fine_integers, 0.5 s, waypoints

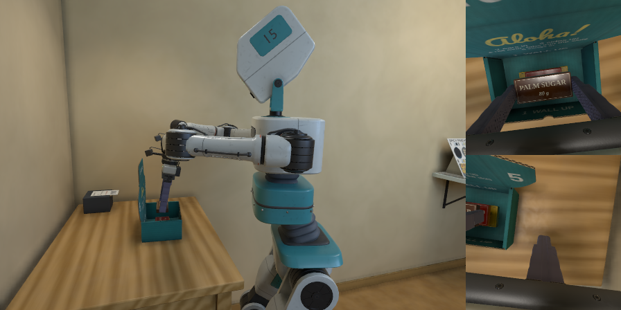R 504 -275 141, 17 4 -98, 25 -97 0, 0. L 485 -85 102, 17 5 -98, 26 -97 0, 100. Base. Camera 211 947 468, 0 -99 -16, -100 -1 2
50394,-27485,14149,-30873,-3886,-2774,0,48475,-8459,10191,-30801,-3992,-2715,9972,0,0,0

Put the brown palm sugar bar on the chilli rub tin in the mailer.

50402,-27483,14150,-30873,-3886,-2769,0,48512,-8535,5206,-30811,-3988,-2700,9768,5,10,5
